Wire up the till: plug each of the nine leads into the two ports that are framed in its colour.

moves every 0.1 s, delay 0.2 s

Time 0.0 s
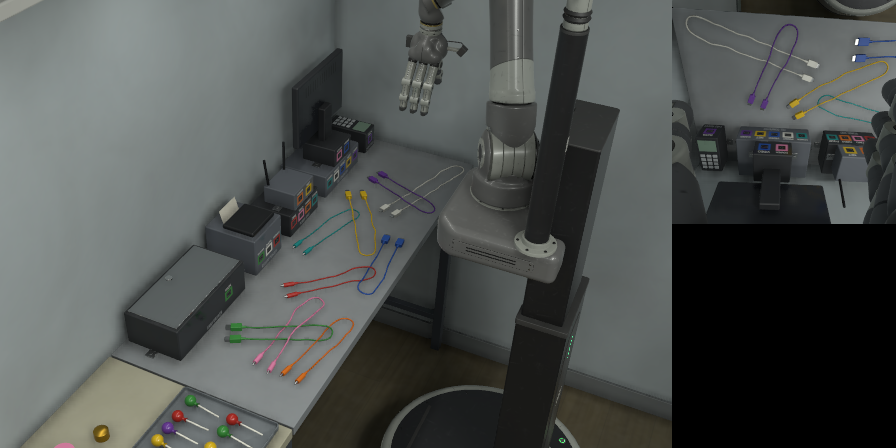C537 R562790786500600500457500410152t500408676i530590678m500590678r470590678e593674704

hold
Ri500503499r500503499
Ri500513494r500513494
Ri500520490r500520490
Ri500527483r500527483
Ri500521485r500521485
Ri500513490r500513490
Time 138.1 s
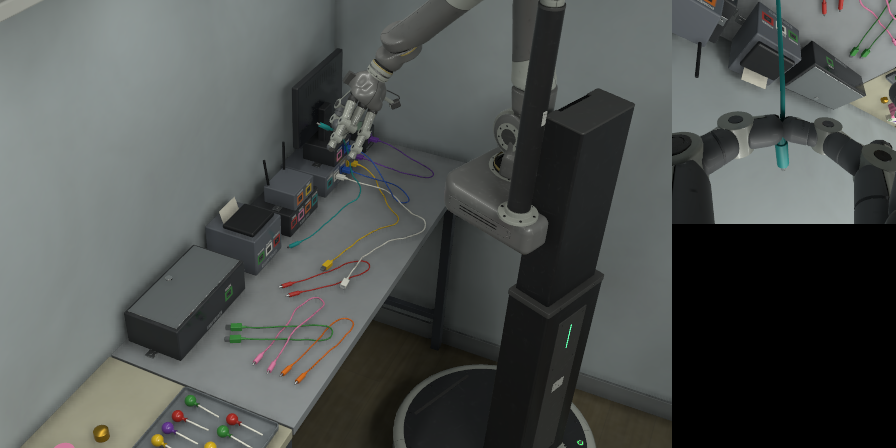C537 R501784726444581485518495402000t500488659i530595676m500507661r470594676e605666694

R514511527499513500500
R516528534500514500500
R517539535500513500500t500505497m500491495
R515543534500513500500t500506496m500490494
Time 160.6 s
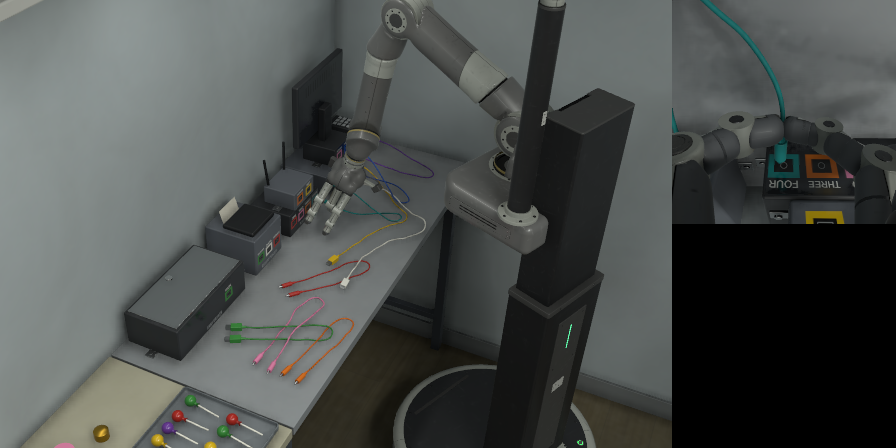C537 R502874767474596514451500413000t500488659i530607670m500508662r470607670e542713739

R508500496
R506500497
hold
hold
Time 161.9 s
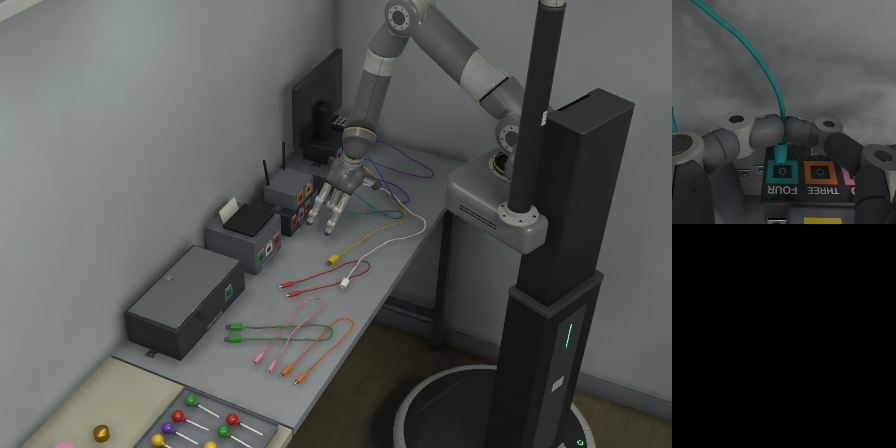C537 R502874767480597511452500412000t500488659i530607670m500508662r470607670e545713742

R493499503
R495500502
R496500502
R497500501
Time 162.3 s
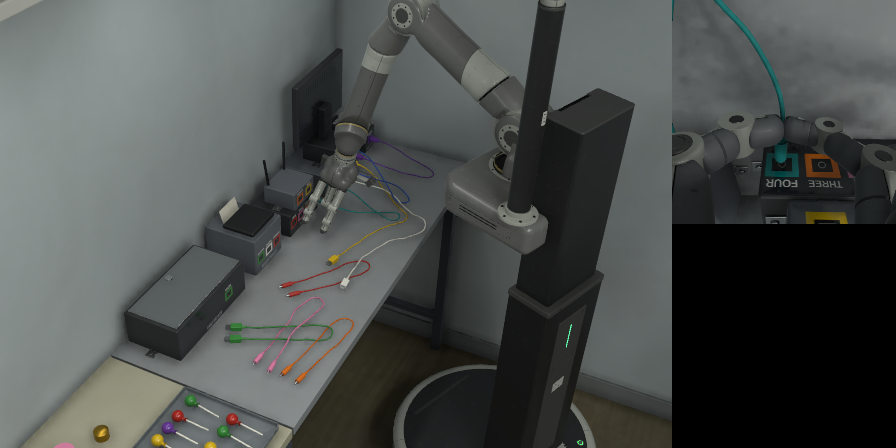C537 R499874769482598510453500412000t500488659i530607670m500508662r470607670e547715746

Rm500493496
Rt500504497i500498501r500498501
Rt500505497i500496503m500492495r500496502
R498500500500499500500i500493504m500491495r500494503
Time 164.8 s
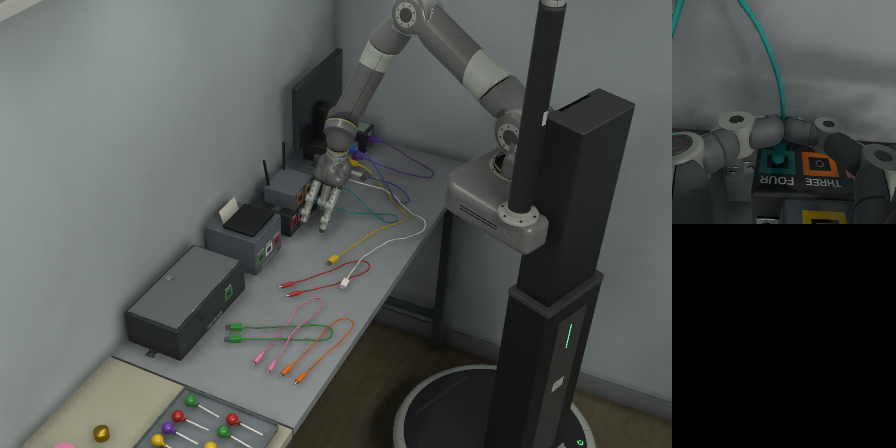C537 R497874770488599505459500409000t500488659i530607670m500508661r470607670e549718752

R496499503504500499500
R493498502504499499500
R492498503
R491498505499500501500
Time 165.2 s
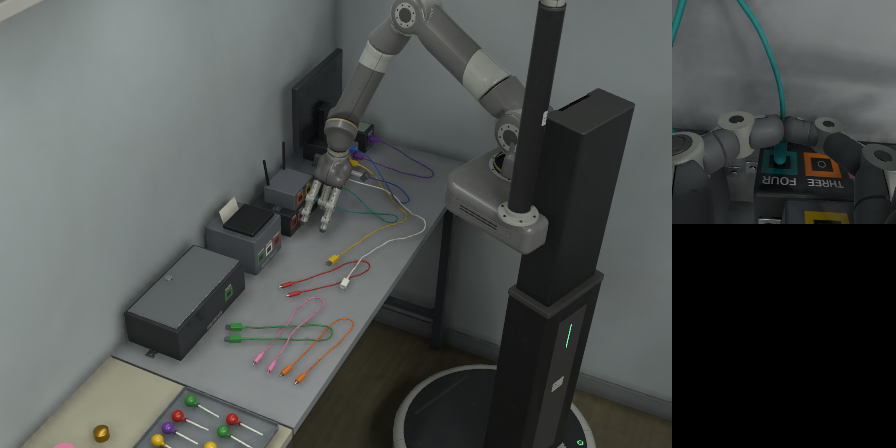C537 R497874770488599507459501409000t500488659i530607670m500508661r470607669e549718751

R490499505
R489499504
R490498502500499501500
hold
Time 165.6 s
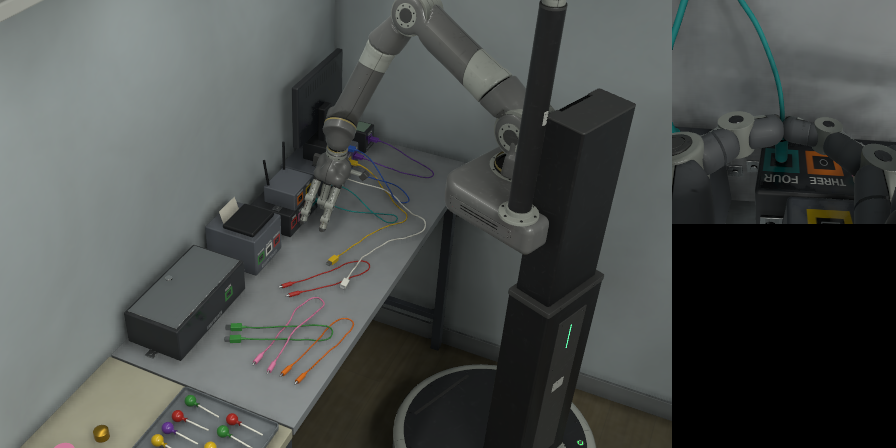C537 R497874771489599506459501409000t500488659i530607670m500508661r470607669e549719752

hold
R496500501499500501500
R497501501
R497500501499499502500
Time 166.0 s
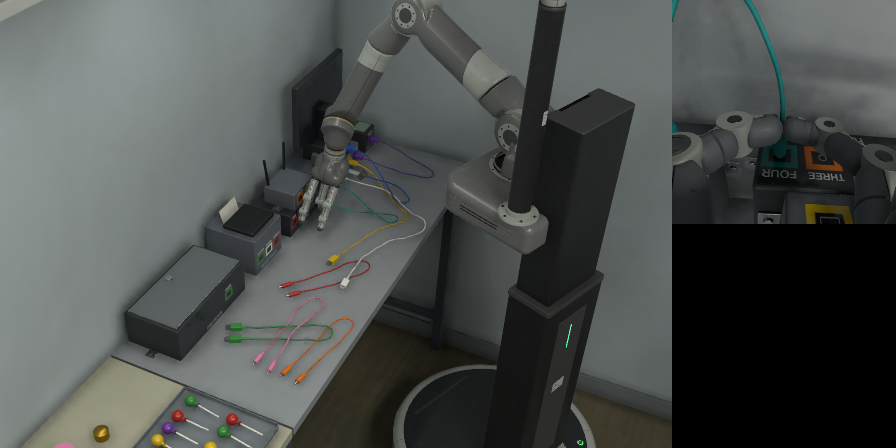C537 R495874771488599505459500409000t500487660i530607670m500508662r470607669e549719752

R496499501499499502500
R496499501501500500500
R496499501504500498500
R496498500502500500500
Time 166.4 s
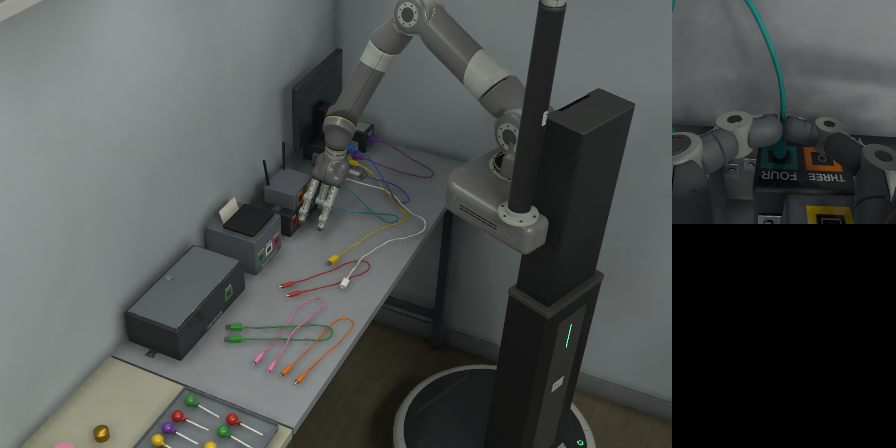C537 R495874771487599504459498409000t500487660i530607670m500508662r470607669e551720754

R496498500498500502500
R497499503499499501500
R496500503503499499500
R493499501
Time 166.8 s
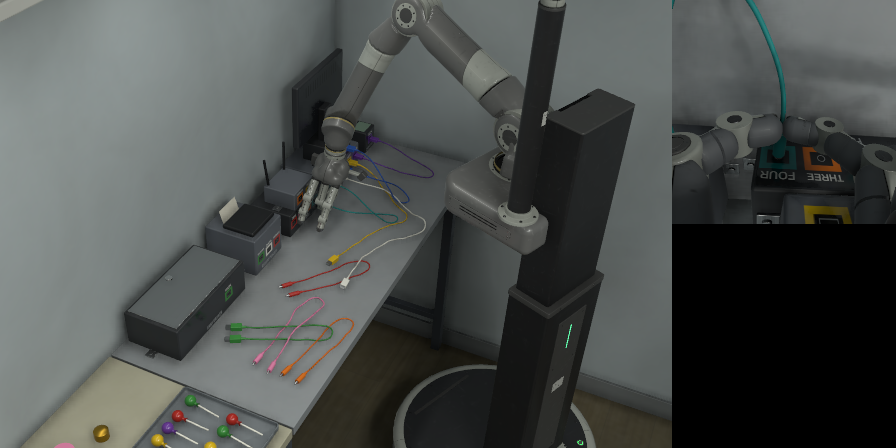C537 R495874771488599504459499409000t500486660i530607670m500508662r470607669e550719753

R491498502
R490498505500500502500
R488497504499499502500
hold
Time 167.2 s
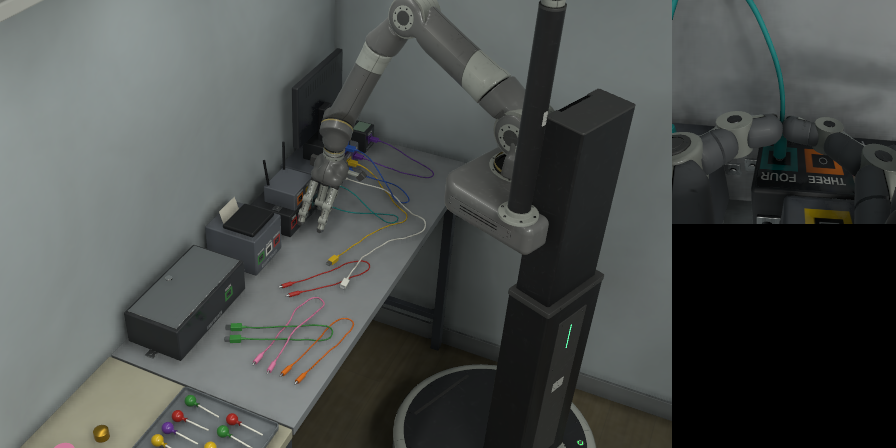C537 R495874771490599507459502409000t500487660i530607670m500508662r470607669e548719751

R488497503500499502500
hold
hold
R491496502
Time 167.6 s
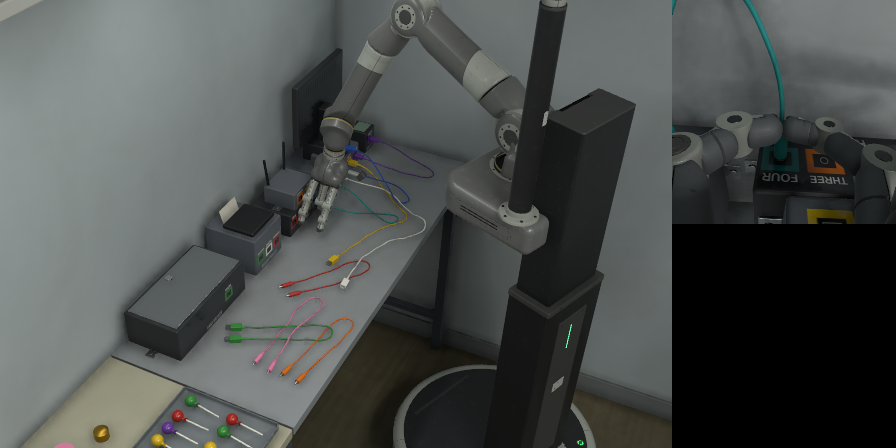C537 R495875771489599505459500409000t500486660i530607670m500508662r470607669e549720752

R493497501
R494497500499499502500
R495497499498499502500
R497498501500499501500
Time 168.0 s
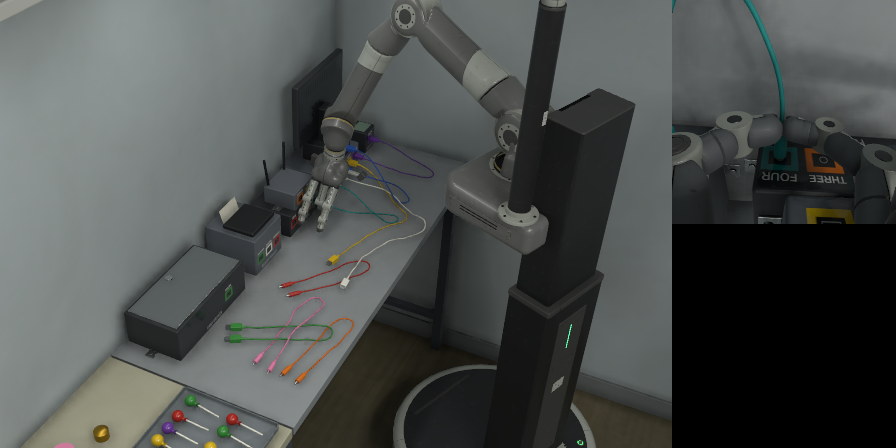C537 R495874771488599505459500409000t500486660i530607670m500508662r470607669e549720752

R496498502503499500500
R496498501502500500500
R496497501500500501500
R496498502500499501500
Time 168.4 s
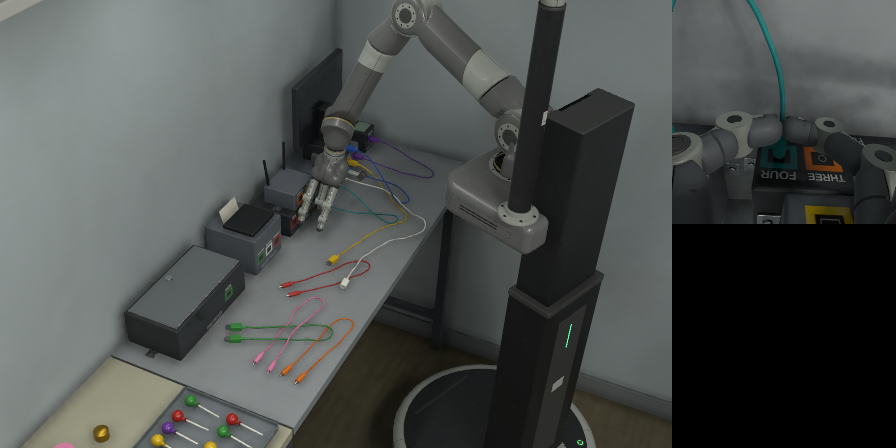C537 R495874771488599505459500409000t500486660i530607670m500508662r470607669e549719753

R496499502503499500500
R493499501
R491498502
R491497504500500501500
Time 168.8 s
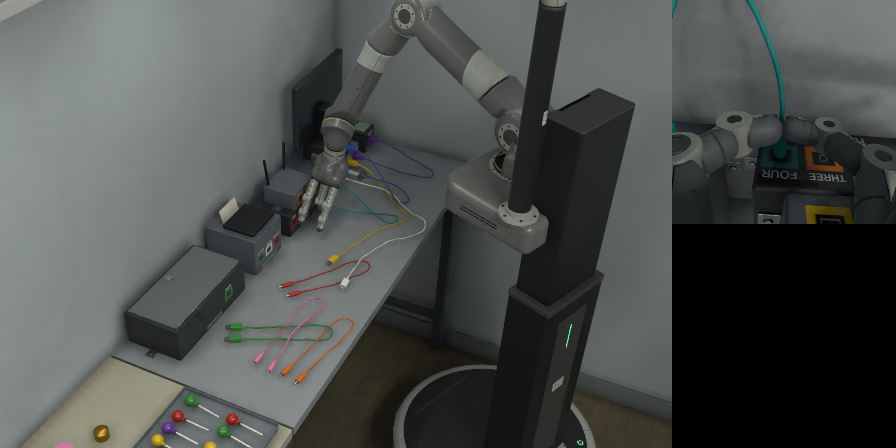C537 R495874771489599507459502409000t500486660i530607670m500508662r470607669e548719751

R491496504499499501500
R490497503499499502500
hold
R490497503
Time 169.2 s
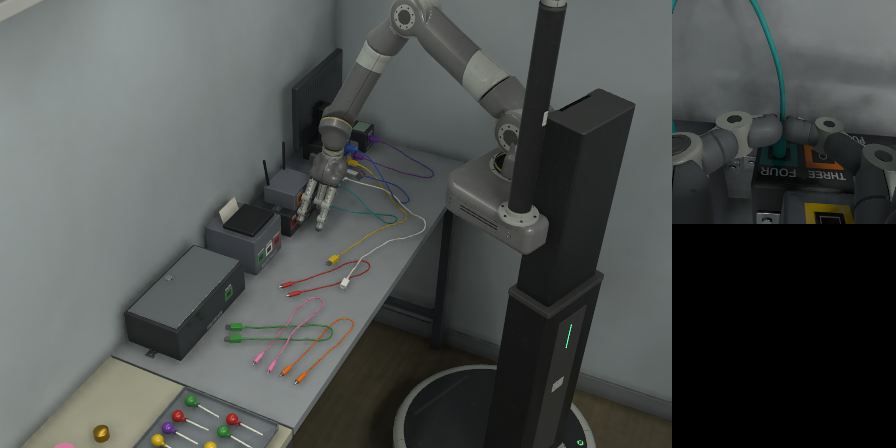C537 R494874771489599506459501409000t500486660i530607670m500508662r470607669e548720752

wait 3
R490498503
R492499502
R496499501
R498500500
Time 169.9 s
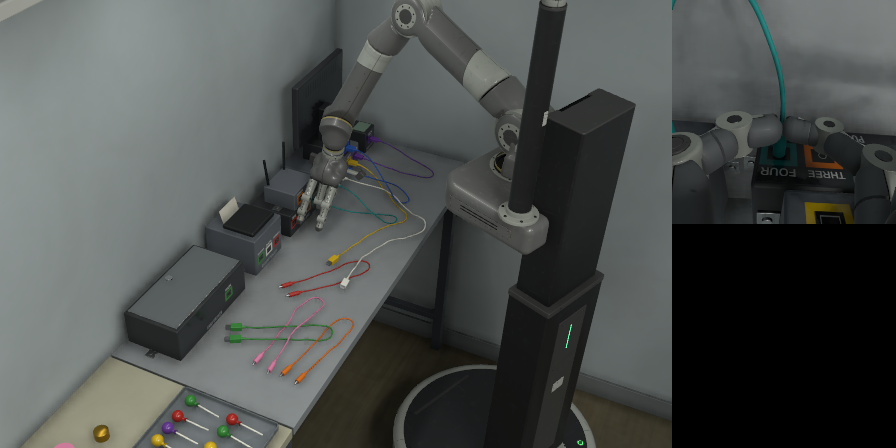C537 R494874771489599505459500409000t500486660i530607670m500508662r470607669e549720752

R500500499i500501499
R501500500500500500500t500503497i500505497m500497497r500505497
Rt500499498i500512491m500503498r500512492
Rt500496498i500515489m500507498r500516489
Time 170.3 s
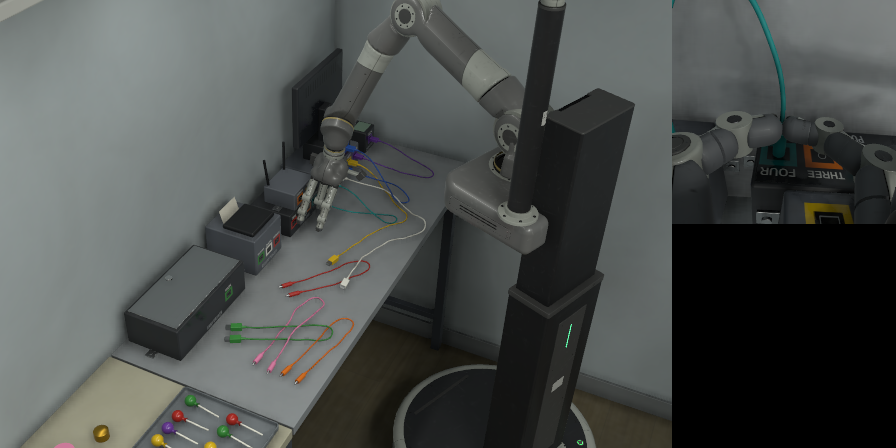C537 R494874771487599506460500409000t500486660i530607670m500508662r470607669e549719752

Ri500512490m500507499
Rr500506495
hold
hold
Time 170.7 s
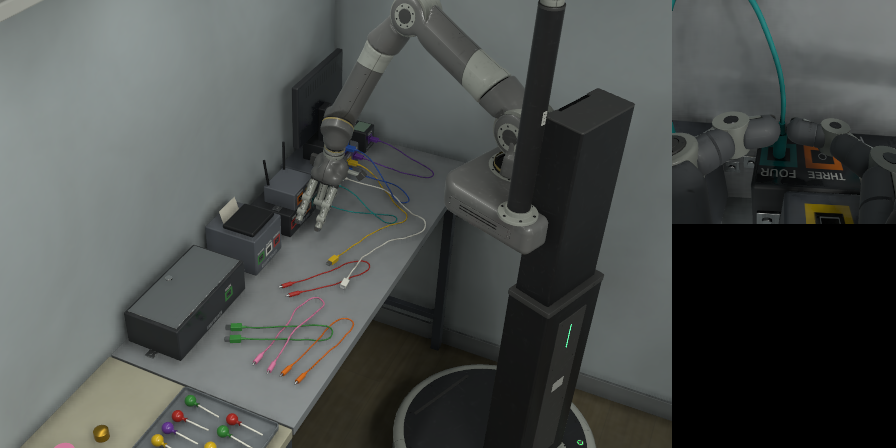C537 R494874771488599506459500409007t500484658i530622659m500514660r470622659e549719752

hold
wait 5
R501497499
R501493499
R503488496500499500500
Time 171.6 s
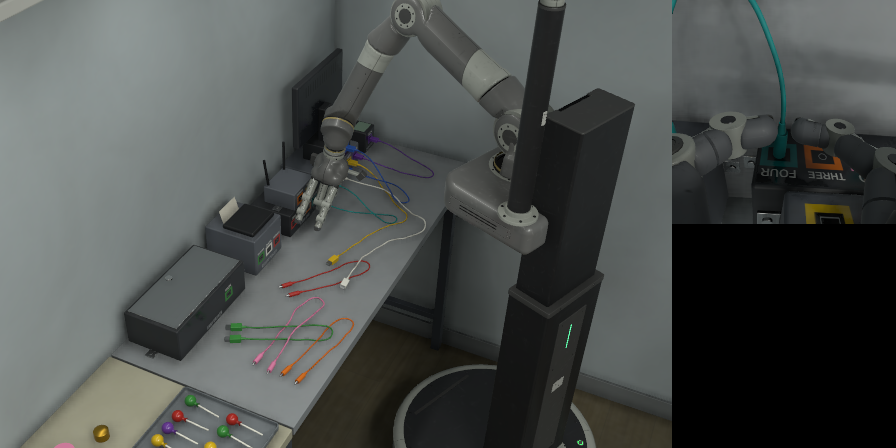C537 R494874771488599506459500409010t500482658i530624657m500516660r470624657e549719752

R506484490500498500500t500496500m500504500
R506482478500495500500t500493500m500507500
R504484465499492500500
R500490453499489500500
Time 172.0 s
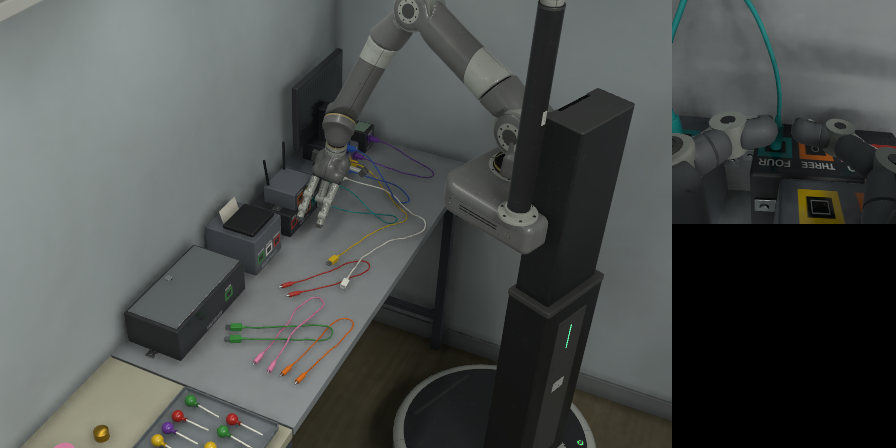C537 R496869769487599506461500408012t500482658i530624657m500517660r470624657e551714750

R497495444499486500500
R496498439499485500500
R496500439499485500500
R496500440499485500500
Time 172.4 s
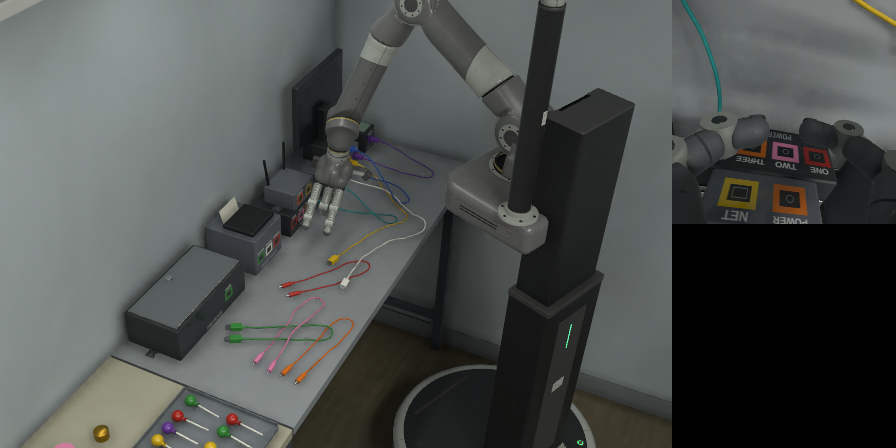C537 R496864749486599502476499403023t500476658i530624657m500523660r470624657e549707741

R496500439499484500500
R496500439499484500500
R496500439499485500500
R496500439499485499500
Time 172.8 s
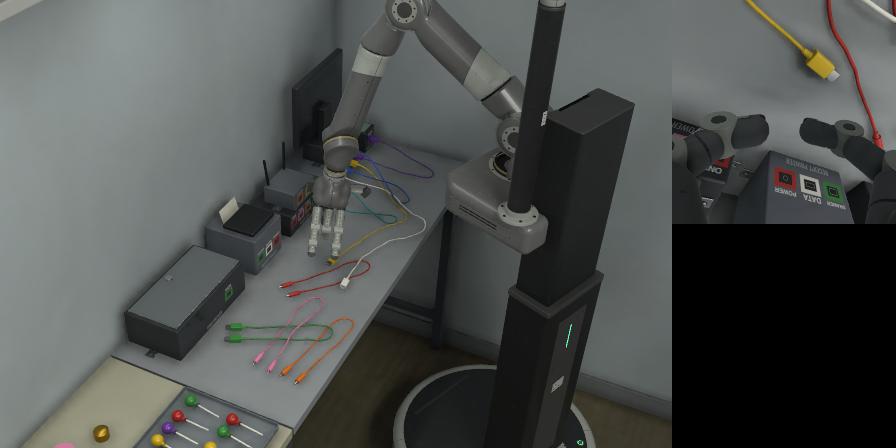C537 R494864722486599498500498400024t500476658i530624657m500523660r470624657e542705727

R496500439499485499500
R495500440499485500500
R496500439499485500500
R496500439499484500500
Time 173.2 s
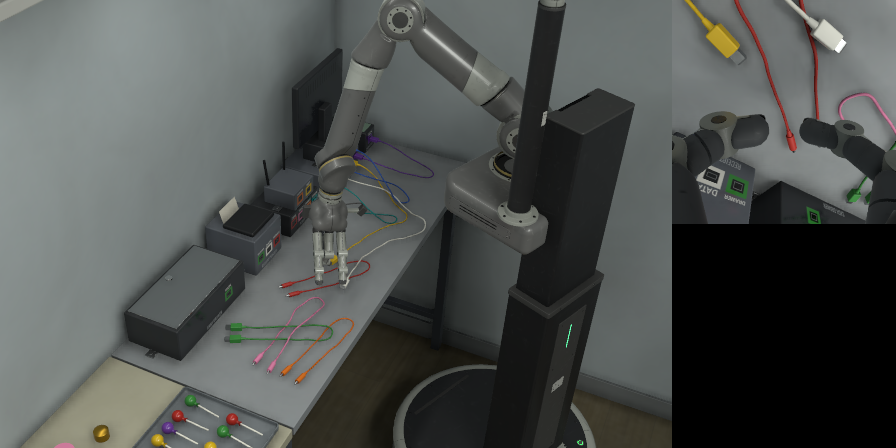C537 R492864695488599494523497403024t500476658i530624657m500523660r470624657e537705713

R496500439498484500500
R496500440498485500500e491509475
R495500440499485500500
R496500438499485499500
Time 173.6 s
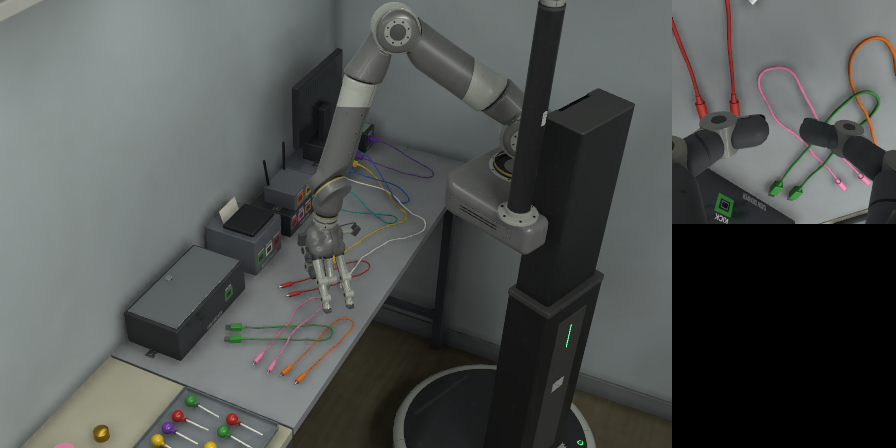C537 R490864668490599490545496411024t500476658i530624657m500523660r470624657e532707701

R495500440499485499500
R495500440499485500500
R496501441499485500500
R497505444499486500500
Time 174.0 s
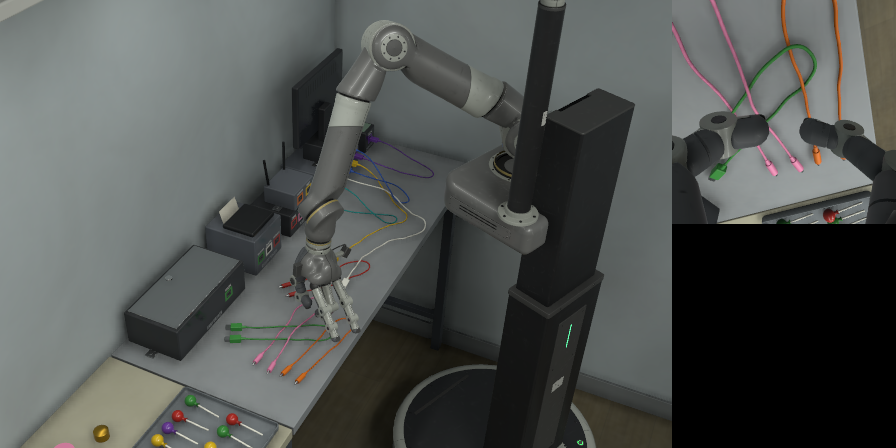C537 R488864642494599487565494424024t500476658i530624657m500523660r470624657e528713690

R496508453499488500500
R497508467499492500500
R499507479499495500500
R500504491
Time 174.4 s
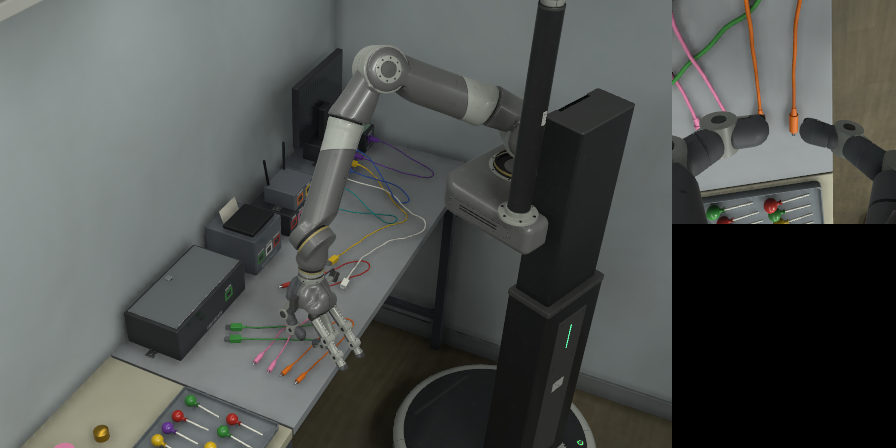C537 R486866618497599486579493439024t500476658i530624657m500523660r470624657e524722680

R500501498
hold
hold
hold
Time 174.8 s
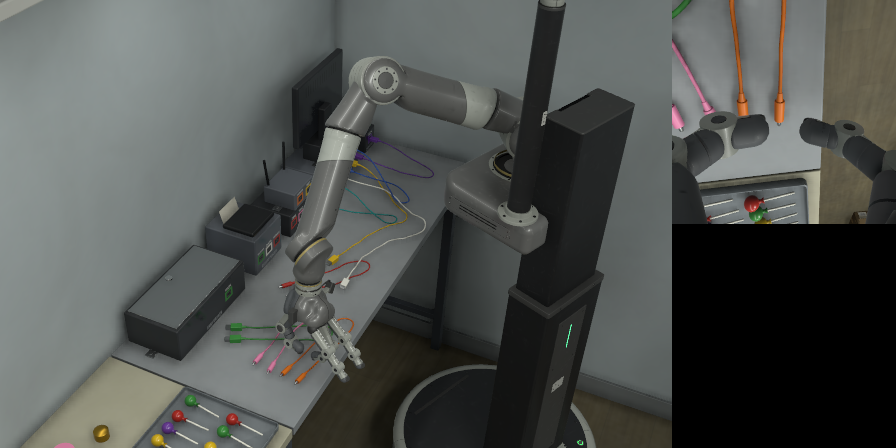C537 R486868612498599485582493443024t500476658i530624657m500523660r470624657e523726677

R501505501t500506500m500496500
R501511502500499500500m500495500
R502518503m500495500
R502522503t500499500i500500501m500499500
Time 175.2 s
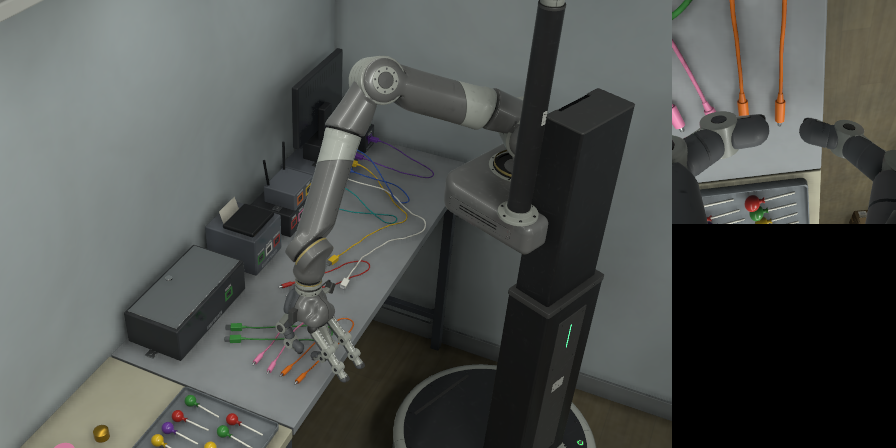C537 R486869612498599485582493443022t500477658i530624657m500522660r470624657e522726677

R502521502t500501499i500498502m500497498r500497503
R501517501t500499500i500500501m500499500r500500499
R500513501t500501499i500498502m500496499r500498502
R500510500t500501501i500501499m500499501r500501499
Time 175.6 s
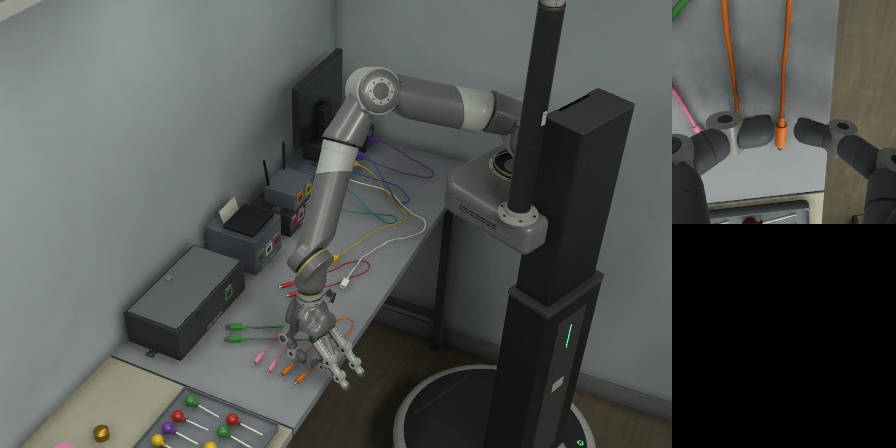C537 R486878613498599485582493444014t500480658i530624657m500518660r470624658e521732676

R501507500t500501500i500499500m500498500
R501504500t500499501i500501499m500501501
Rt500501500r500503497
R500501500
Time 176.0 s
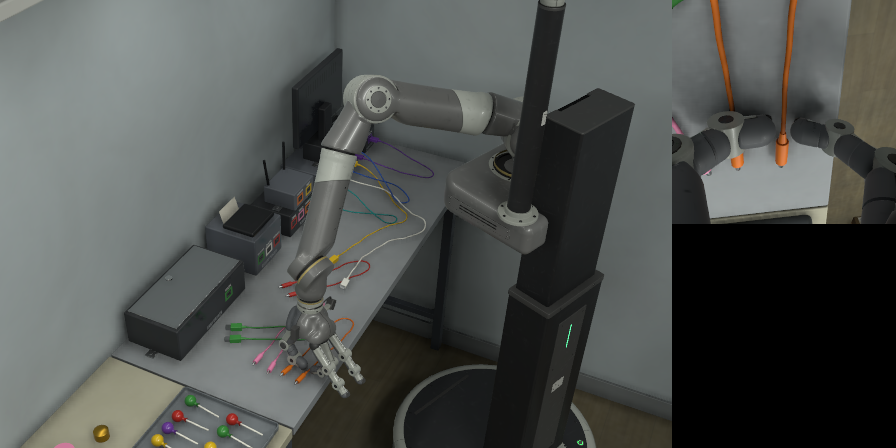C537 R486883613498599485582493444011t500481658i530623658m500515660r470622660e520736675

Rr500503497
Rt500505500m500495500r500503497
Rr500503497
Rm500495500
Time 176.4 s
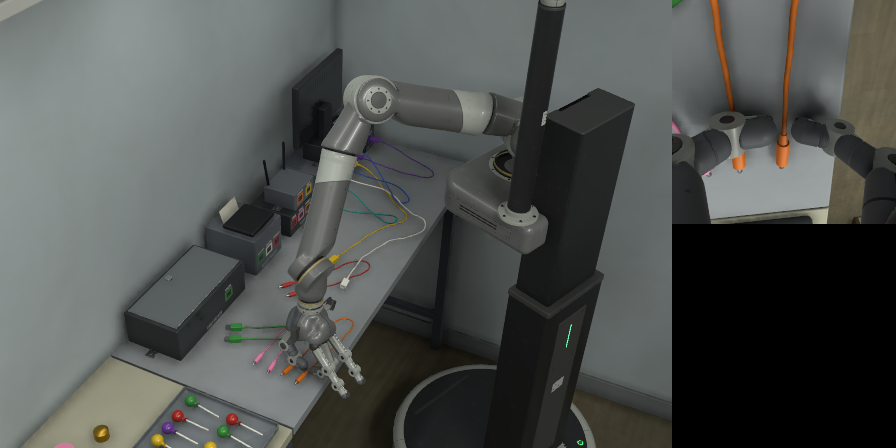C537 R486883613498599485582493444011t500482657i530625657m500516660r470622660e520736674

Rt500504501m500495500
Rm500495500
Rt500504501m500495500
Rt500504500m500494500
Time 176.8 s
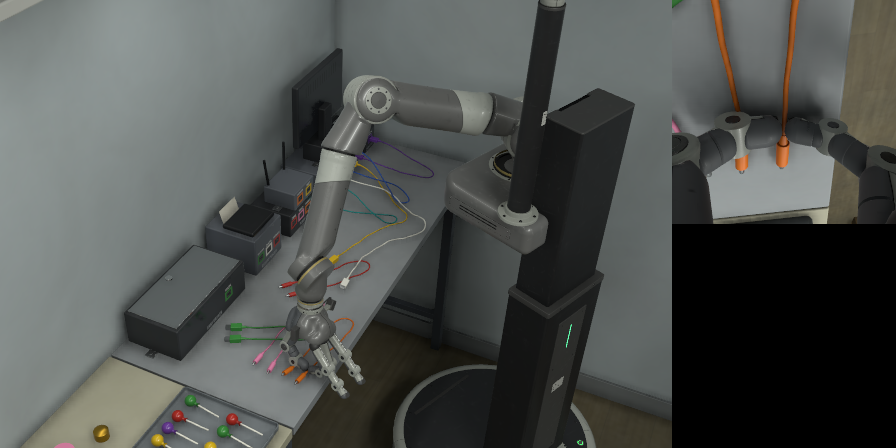C537 R486883613498599485582493444001t500486657i530625657m500510660r470621660e520736674

Rt500500499m500497499
Rt500502498i500499501m500495497r500503497
Rt500505497i500493506m500492495r500499500
Rt500506497m500490494r500495504
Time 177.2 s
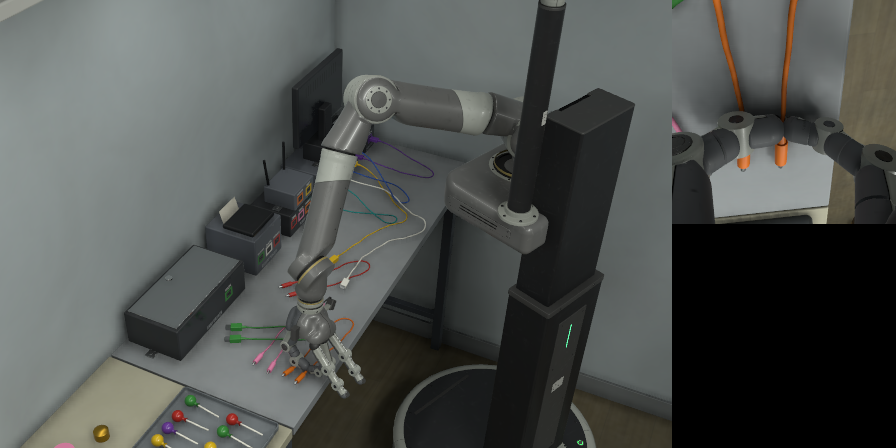C537 R486883613498599485582493444000t500488659i530625657m500508662r470621660e520736674

Ri500492506r500493505
R500498500i500492506r500495504
R500493500i500492506r500497502
R500489500i500492505r500499500
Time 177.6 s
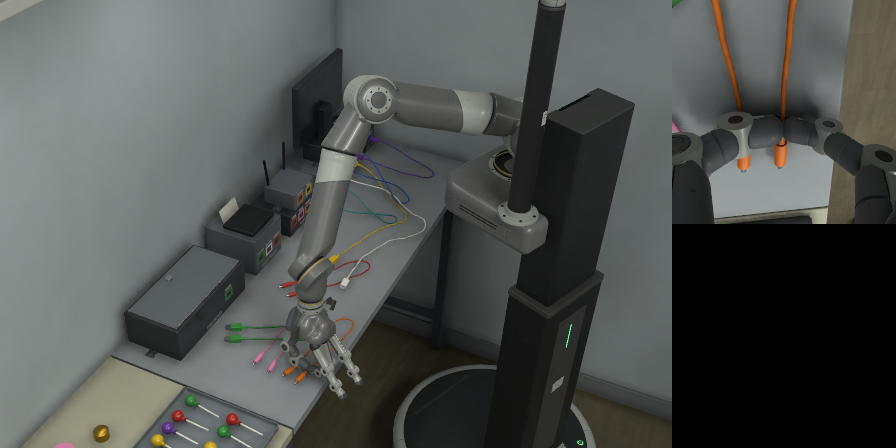C537 R486883613498599485582493444000t500488658i530618663m500508661r470613667e520736674

R501487500t500504498i500492505m500493496
R501490501t500503499i500492505m500495497r500498501
Ri500495503r500497501
R500499500i500499500r500498501
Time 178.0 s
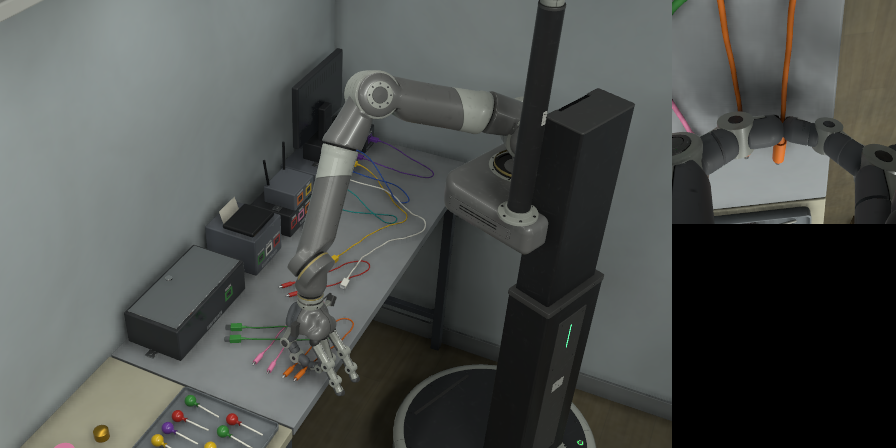C537 R487879613498599485582493444000t500488658i530607670m500508661r470608670e520733675

Ri500502499
Rt500503498i500503498
Ri500503498r500501499
R500497501500500501500
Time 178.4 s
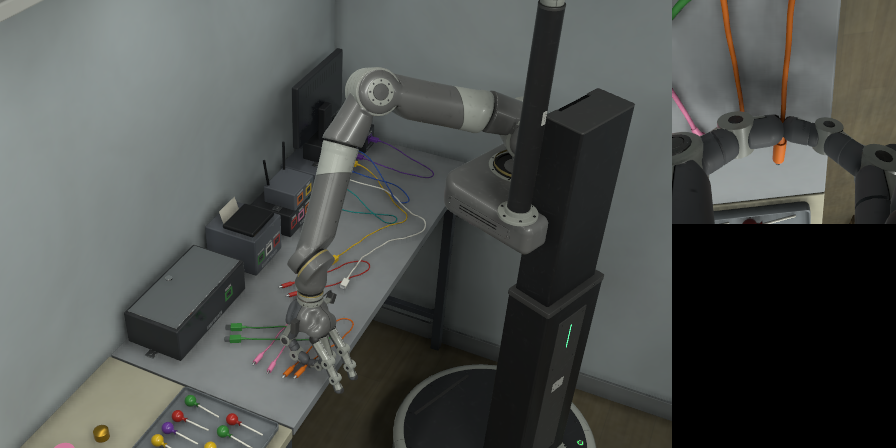C537 R486878613498599485582493444000t500488658i530604672m500508661r470606671e521732676

R501491503499500502500
R504482507497499503500
R505472512496499505500
R506462515495499507500
